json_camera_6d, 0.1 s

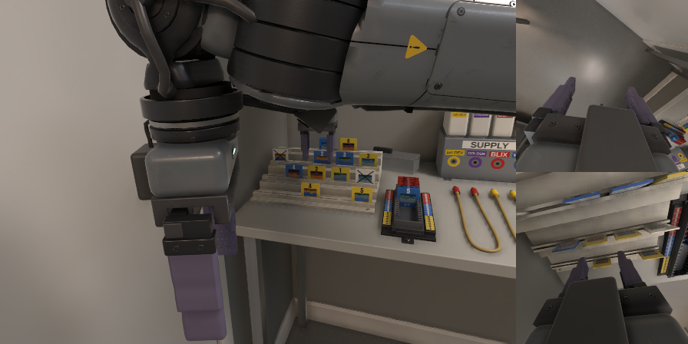R 162 -44 918, 7 94 33, 92 7 -38, 56. L -36 87 286, 6 94 34, 2 -34 94, 94. Base. Camera 397, -6 -94 -34
{"right": {"position": [0.162, -0.044, 0.918], "rotation": [0.379, -0.333, 0.863, 0.923, 0.070, -0.378], "gripper": 0.056}, "left": {"position": [-0.036, 0.087, 0.286], "rotation": [-0.998, 0.053, 0.039, 0.019, -0.339, 0.941], "gripper": 0.094}, "base": [0.000, 0.000, 0.000]}

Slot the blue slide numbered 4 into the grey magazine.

{"right": {"position": [0.122, -0.047, 0.945], "rotation": [0.378, -0.335, 0.863, 0.924, 0.073, -0.376], "gripper": 0.056}, "left": {"position": [-0.036, 0.087, 0.286], "rotation": [-0.998, 0.053, 0.040, 0.019, -0.339, 0.940], "gripper": 0.094}, "base": [0.000, 0.000, 0.000]}
